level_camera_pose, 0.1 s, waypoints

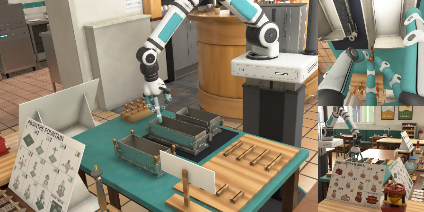R -49 545 1346, 11 99 12, -96 7 29, 6, tips 0 -12 145, 94 -30 144, 7 9 146, -6 8 146, -89 -29 145. Base. Camera 1497, -3 37 93, 100 9 0
R488636586511599512404507529006t500500500i500500500m500500500r500500500l500500500 B500500500

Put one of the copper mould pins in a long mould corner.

R489639588504600503404503527009t500525481i501500500m485480483r512482485
